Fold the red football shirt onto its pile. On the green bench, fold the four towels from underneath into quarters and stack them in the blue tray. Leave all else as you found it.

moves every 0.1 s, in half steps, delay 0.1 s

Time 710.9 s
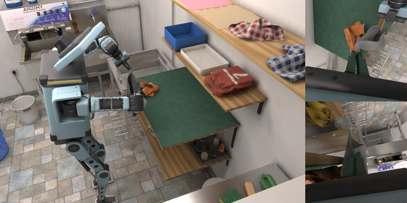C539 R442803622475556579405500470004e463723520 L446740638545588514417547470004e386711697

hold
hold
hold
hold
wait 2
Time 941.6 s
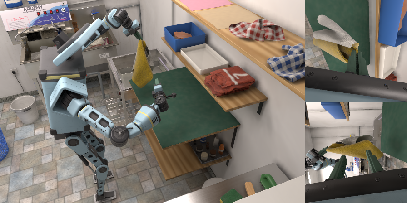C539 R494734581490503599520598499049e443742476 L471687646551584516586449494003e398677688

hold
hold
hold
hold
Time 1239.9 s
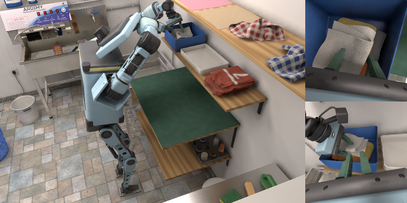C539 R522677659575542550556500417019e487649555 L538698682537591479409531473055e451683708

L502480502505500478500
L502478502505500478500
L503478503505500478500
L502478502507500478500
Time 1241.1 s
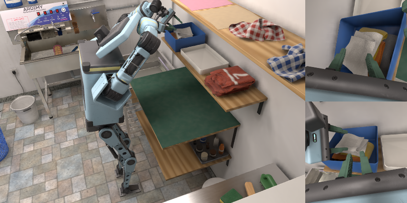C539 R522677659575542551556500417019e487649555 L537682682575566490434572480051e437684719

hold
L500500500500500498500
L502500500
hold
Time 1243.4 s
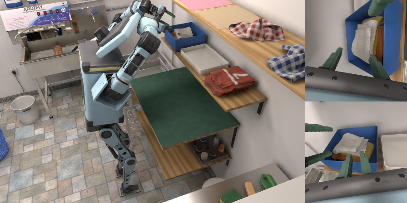C539 R522677659575542550556500417019e487649555 L526675686584555498446583513068e426685725

L501500504524510497500
L501502504524510497500
L501502504522510497500
L500500502522510497505
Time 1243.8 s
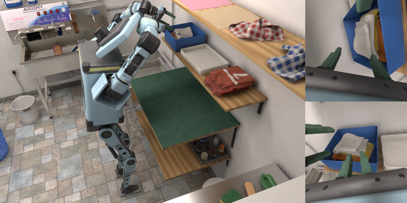C539 R522677659575542550556500417019e487649555 L526675687585553502450580532072e425684726

L500500502524510497500
L500502502524510497500
L501502504524508497500
L501502504524508497505
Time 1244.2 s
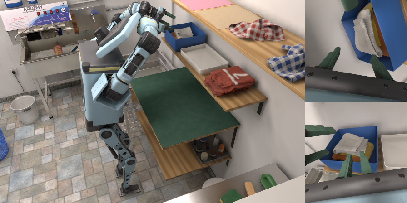C539 R522677659575542550556500417019e487649555 L526675688587550504455574549077e424685726

L501500504524510499500
L500502502524510499500
L501500504524510497500
L501502504524510497504
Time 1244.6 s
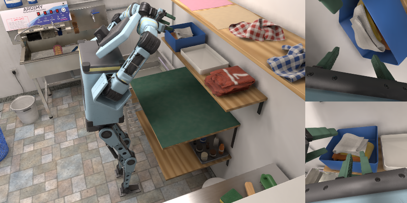C539 R522677659575542550556500417019e487649555 L526676688588547507460564565082e424685726

L500502502522510497500
L500502502522510497503
L500500502524508497500e490496502
L500500502524508497500
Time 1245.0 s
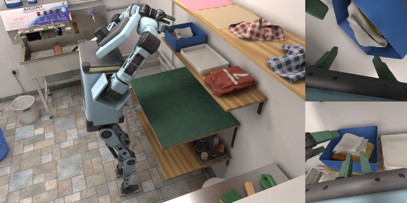C539 R522677659575542550556500417019e487649555 L526676689589544508467553578089e422686727

L500500502518508498500
R500502500 L500504502512506499500
hold
L500500500502500500500
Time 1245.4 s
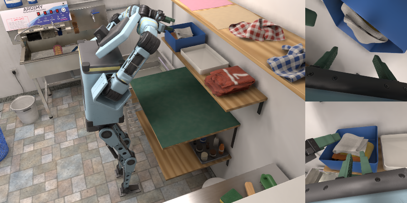C539 R522677659575542550556500417019e487649555 L526676689591541509472542587089e421685727

hold
hold
R497500486 L494500499500500500503
R495502470 L487500499500500500504
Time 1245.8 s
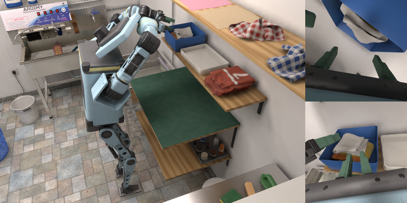C539 R522677659575542550556500417019e487649555 L526676689591541510472541587089e421685727

R493504450 L481502498
R492506438500500500504 L476504495
R495504431500502500500 L474504496
R499504431500506498516e495486444 L474504496500500500505
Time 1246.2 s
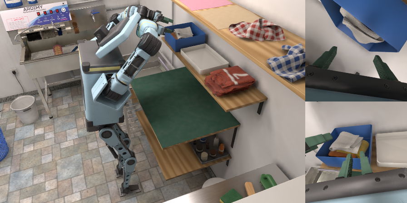C539 R520678650575542551556500417020e488648546 L522677689591541509472541587093e419686728

R505504433501512496500 L475504497
R509504432501518496513 L475504497
R515502429501522496500 L475502497
R517502429503522493514 L474504496500500500504
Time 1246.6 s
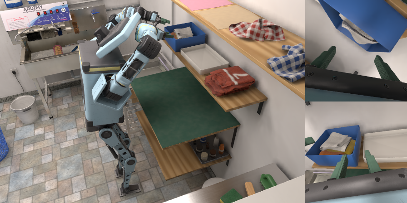C539 R521679635580539545549499413049e487645535 L517678688591541509473541587098e415687730

R517502431503522493500e491492467 L474504496
R517502429503522493513e496498466 L474504496
R517502429503522493500e502504465 L475504497
R517504431501520494514e509510465 L475506497500500502504
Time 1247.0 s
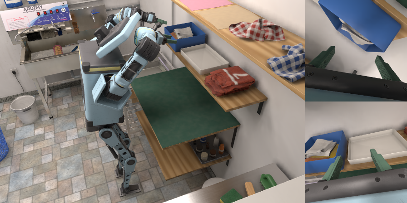C539 R524679619589534532534499406076e486644527 L511678687591541509473541587102e411688731

R517502429501520494500e508512470 L475506497
R517500429502522491513e499504469 L474502496500500500503
R517504429503522493500e495502470 L474506496500500500500
R515502431503520493507e493502469 L475504497
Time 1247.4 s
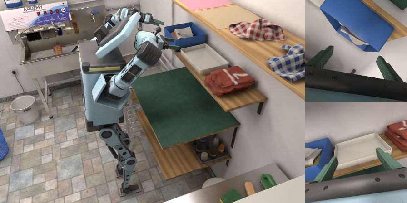C539 R528680604594529518519499402103e487646520 L506679687591541510472541587109e407688732

R512500444501518494500 L481502498
R509502459501514496500 L487504499
R505498478 L494500499
R503502493
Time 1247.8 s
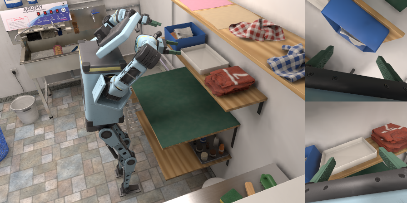C539 R530680591597524506506500400110e486647514 L501680686591541510473541587109e404689733

L500500500
L500500500
B499500500
B492500500
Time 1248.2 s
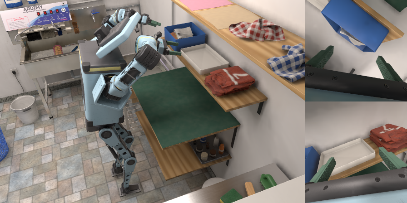C539 R531680591597524506506500400110e486647514 L501680686591541510472541587109e404689733

B480500500
B465500500
B453500500
B444500500
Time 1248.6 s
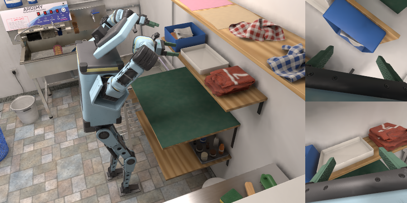C539 R525681589597524505506500400110e479647511 L495681684590542509472541587109e397689730

B440500501
B440500501
B445500500
B453500500
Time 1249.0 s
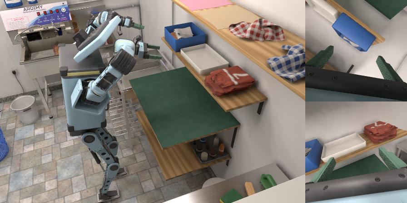C539 R499680581597524506506500400110e455647504 L469680676591541510472541587109e372689722

B464500500
B478500500
hold
hold
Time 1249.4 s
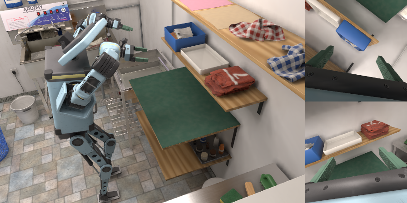C539 R482679575597523506506500400110e439647499 L452679670591541510473541587109e357689717

hold
hold
hold
hold
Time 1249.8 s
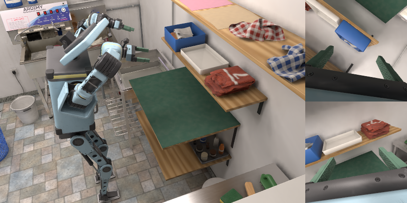C539 R484680576597524506506500400110e439647499 L455680671591541510472541587109e357689718

hold
hold
hold
hold
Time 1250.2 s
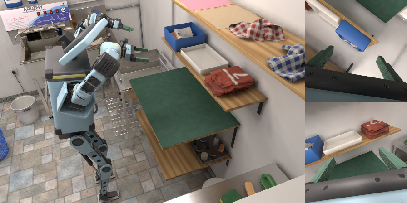C539 R484680576597524506506500400110e439647499 L454680671591541510472541587109e357689718

hold
hold
hold
hold
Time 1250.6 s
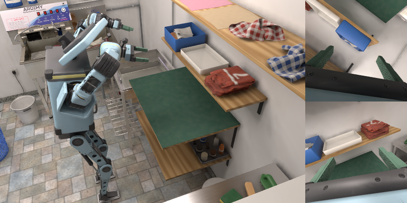C539 R483680576597524506506500400110e439647499 L454680671591541510472541587109e357689717

hold
hold
hold
hold
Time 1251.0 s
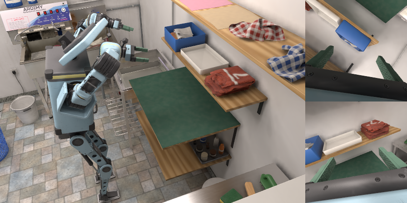C539 R483680576597524506506500400110e439647499 L454680671591541510472541587109e357689717

hold
hold
hold
hold
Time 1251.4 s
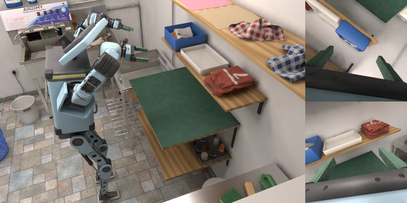C539 R483680576597524506506500400110e439647499 L454680671591541510472541587109e357689717

done
